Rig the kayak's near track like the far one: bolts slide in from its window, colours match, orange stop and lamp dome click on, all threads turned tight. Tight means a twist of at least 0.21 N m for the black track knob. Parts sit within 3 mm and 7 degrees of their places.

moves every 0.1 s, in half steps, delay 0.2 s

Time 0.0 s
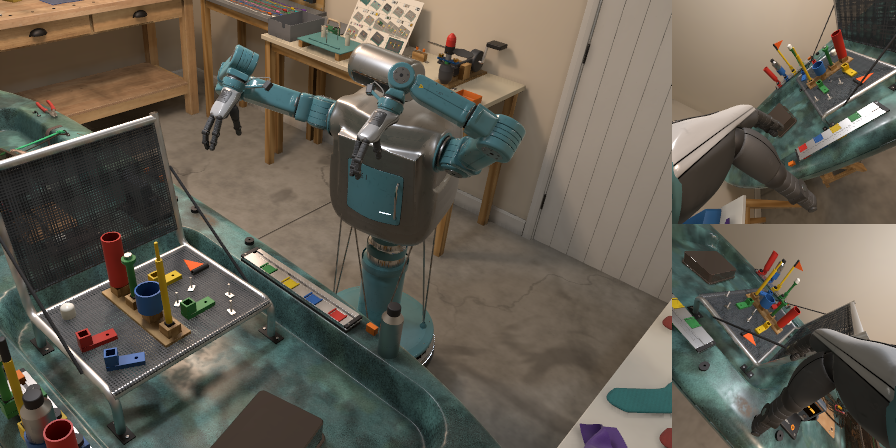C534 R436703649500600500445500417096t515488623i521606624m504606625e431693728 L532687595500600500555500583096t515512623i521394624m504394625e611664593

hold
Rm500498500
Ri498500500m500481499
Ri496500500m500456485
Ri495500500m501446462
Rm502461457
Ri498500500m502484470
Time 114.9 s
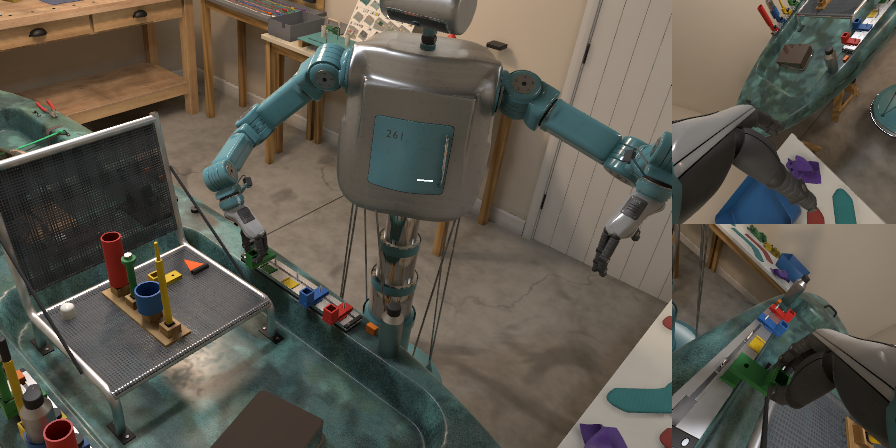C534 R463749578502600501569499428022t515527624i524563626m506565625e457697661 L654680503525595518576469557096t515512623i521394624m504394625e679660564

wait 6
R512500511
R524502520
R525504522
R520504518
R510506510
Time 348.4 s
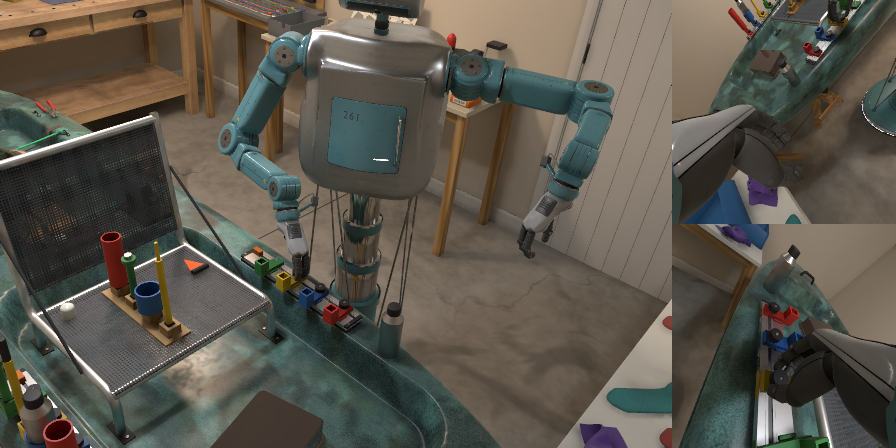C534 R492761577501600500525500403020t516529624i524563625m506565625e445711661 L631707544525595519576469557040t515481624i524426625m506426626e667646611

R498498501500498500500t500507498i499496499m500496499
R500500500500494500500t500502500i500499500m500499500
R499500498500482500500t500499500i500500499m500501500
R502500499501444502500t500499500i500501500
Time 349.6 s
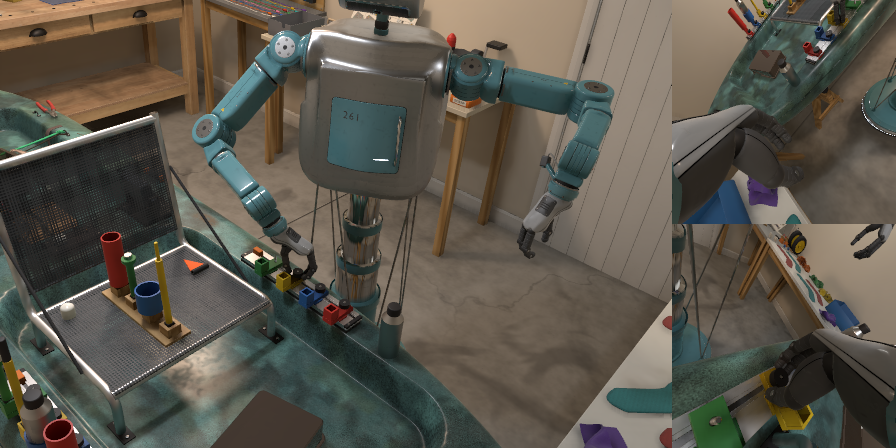C534 R492761577498600500598501482030t516524625i525568625m506569626e431695636 L631707544525595519576469557040t515481624i524426625m506426626e667646611

R502498499502390499500
R500498500500390500500
R500500500501390502500t500503500i500498500m501496500
R500500500501390504500t500506500i500495500m501494500
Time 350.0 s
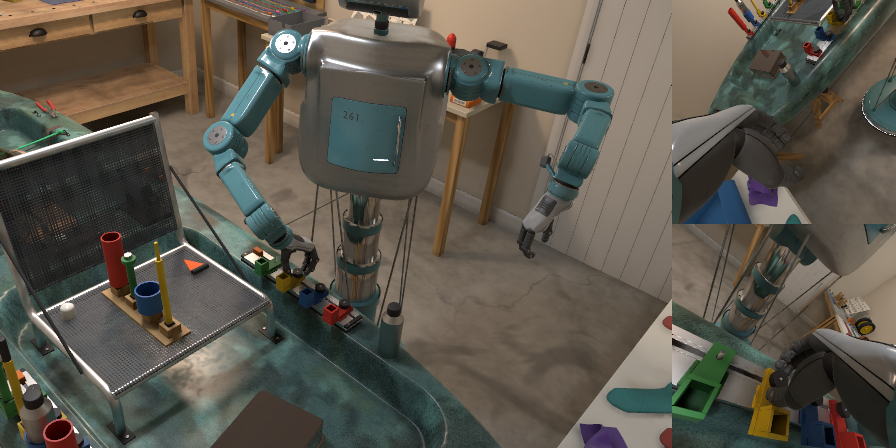C534 R492761577500600499580500559030t515524625i524569625m506569626e443692619 L631707544525595519576469557040t515481624i524426625m506426626e667646611

R500500500501406502500m500494500
R500500500501480502500t499500500i500495500m500499499
R501500502501562502500i500495500
R499500502500602500500t500505499i500499500m500497499e436516545
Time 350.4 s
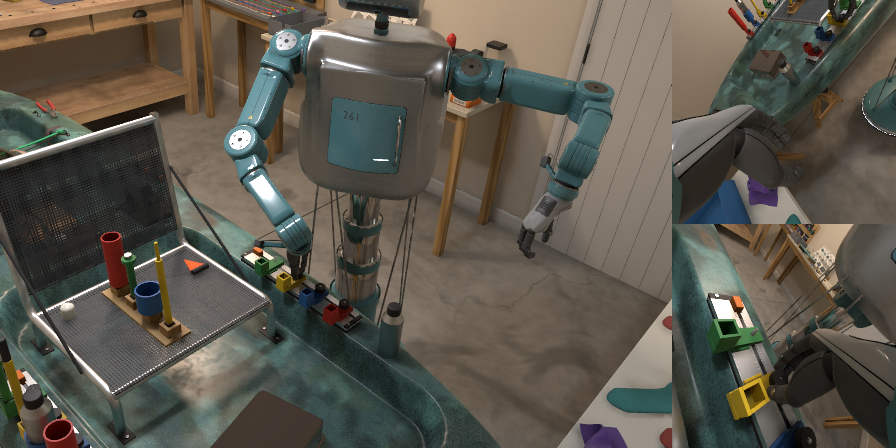C534 R492761577500600499514501599023t516527625i524565625m506565626e457688607 L631707544525595519576469557040t515481624i524426625m506426626e667646611

R498500501499610498500t501511497i499499499m500494498
R502500499499610498500t503516496i499497499m500492498
R502500499499610498500i499496498m499491497
R500500500499610498500
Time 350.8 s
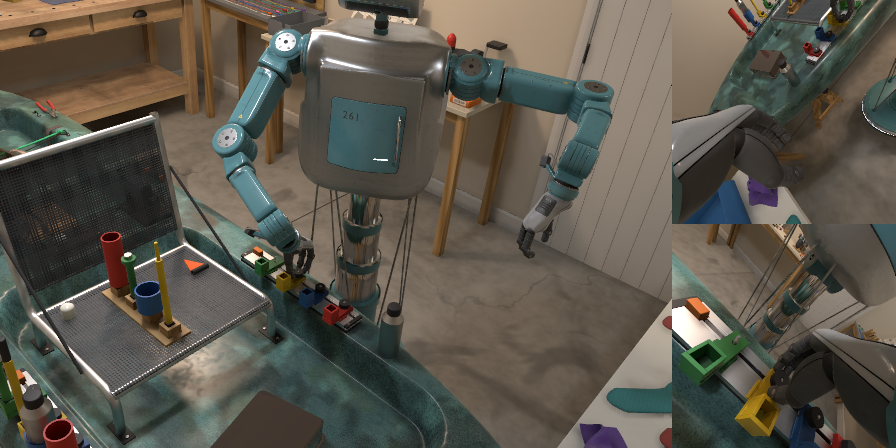C534 R492761577500600499577501564021t515529624i524563625m507565626e443692620 L630707544525595519576469557040t515481624i524426625m506426626e667646611

R499500498500610500500t500509498i500498499m499493498
R499500498500608500500t500510497i500497499m500492497
R499500498499606498500t500512497i499496499m500491497
R499500498499606498500t500513497i499495499e501536585
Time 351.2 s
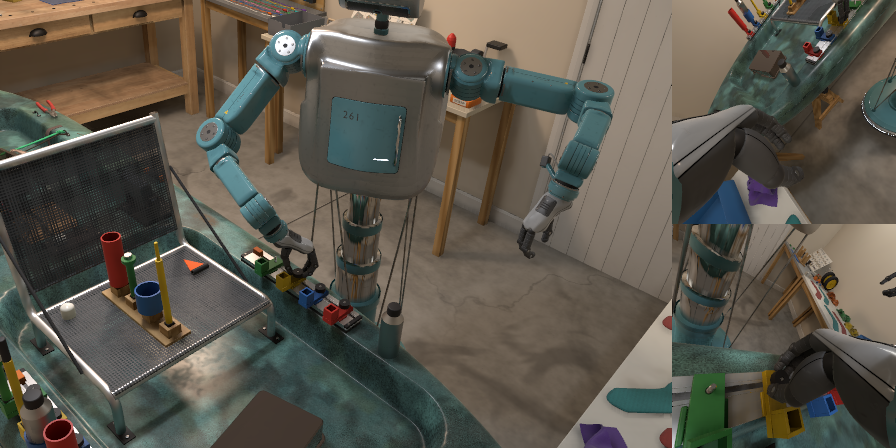C534 R492761577499600500600501498020t516529624i524563625m506565626e434695633 L631707544525595519576469557040t515481624i524426625m506426626e667646611

R499500498499606498500t500511497i499496499m500492497
R499500498500608500500t500505499i500498500m500497499e561562585
R498500499500604500500t500499500i500501500m500501500
R496500499498538501500t500499500i500501500
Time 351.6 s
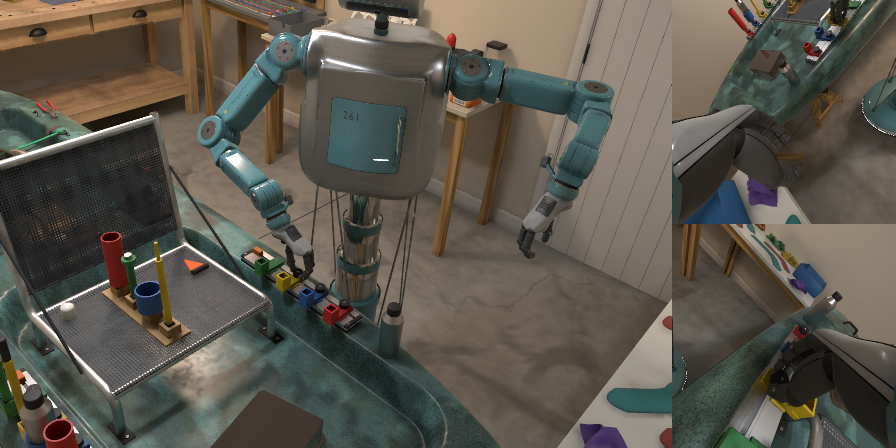C534 R493761577500600500570500428020t516529624i524563625m506565626e433702651 L631707544525595519576469557040t515481624i524426625m506426626e667646611

R498500501499450502500t500498500i500502500m500501500
R498502499501404502500t500498500i500502500m500502500
R498502499500394500500t500497500i500503500m500503500
R498500501500394500500e472452416
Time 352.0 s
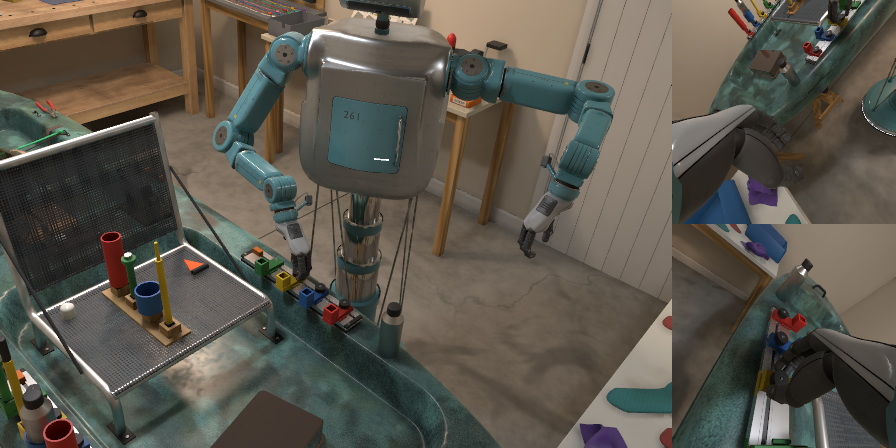C534 R493761577499600500550500414024t516527625i524565625m507567626e438706656 L631707544525595519576469557040t515481624i524426625m506426626e667645611

R498500501502394499500
R500500500502392499500
R499498498502390499500t499500500i500501500m500500499
R501498498502388499500
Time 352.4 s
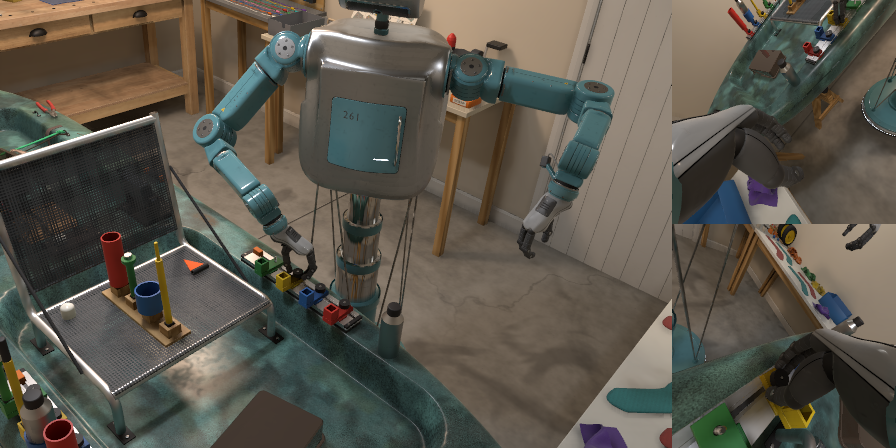C534 R492761577499600500598501483029t516525625i524568625m507570626e433695635 L631707544525595519576469557040t515481624i524426625m506426626e667646611

R502498499500388500500
R500498500500388500500
R500498500501390502500t500501500
R499500498501390502500t500506500i500495500m500495500
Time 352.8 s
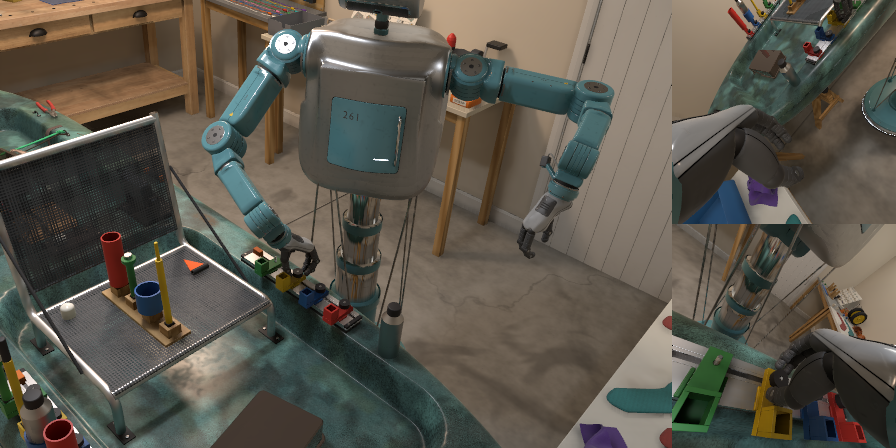C534 R492761577500600499585500552030t515525625i524569625m507570625e442693621 L631707544525595519576469557040t515481624i524426625m506426626e667646611

R499500498501390502500t500501500
R498498501501446502500i500495500m500495500
R498498501501532502500i500495500m500495500
R498500501501590502500i499500500m500495500e446512536
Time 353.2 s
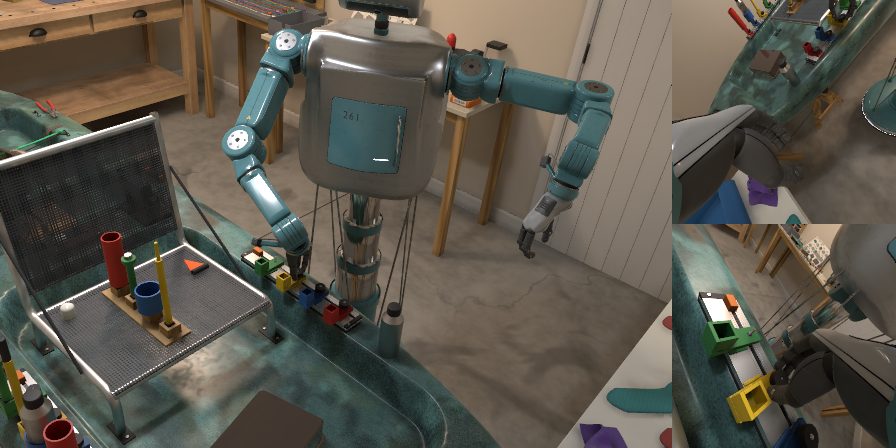C534 R492761577501600499521500598024t516527625i524565625m507566625e457688608 L631707544525595519576469557040t515481624i524426625m506426626e667646611

R498502501500608500500t500504499i499500500m500500499
R500502500500612500500t501510498i499498499m500499499
R499500498500612500500t501514497i500494499m499496498
R499500498499610498500t501513497i500493498m499492497
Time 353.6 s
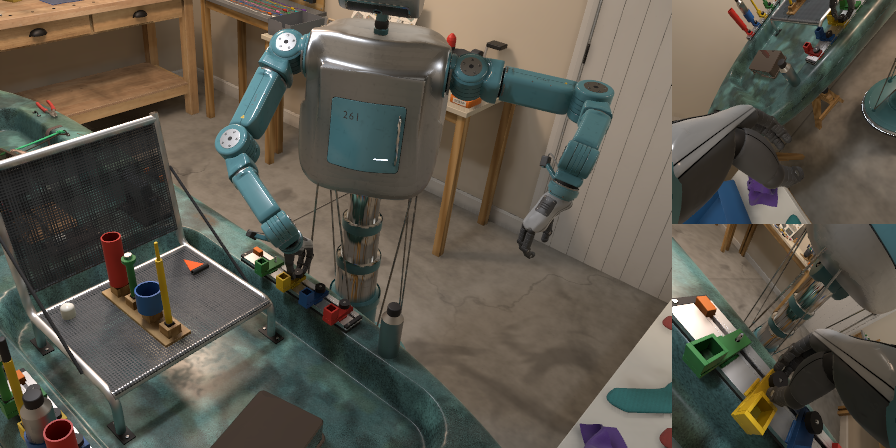C534 R492761577500600499563501578024t515525625i523564625m507564626e448691614 L630707544525595519576469557040t515481624i524426625m506426626e667646611

R499500498499610498500t501512497i499493498m499491497
R498500499499610498500t501512497e450508582
R499500498499606498500
R499500498500604500500e493532585
